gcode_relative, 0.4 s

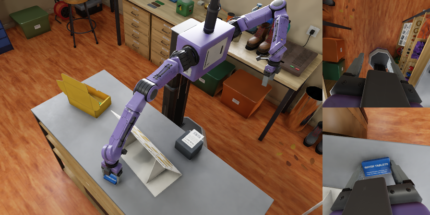R 168 -825 835, 4 -13 -99, -95 -30 0, 77. L 428 178 1086, 14 0 -99, 0 -100 0, 71. Base. Camera 716 -1104 2065, -44 50 -75, 71 71 6

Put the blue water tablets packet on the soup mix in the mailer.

T1 G91 G1 X0.0 Y-0.2 Z-0.4 A0.0 B0.0 C0.2 S71.7
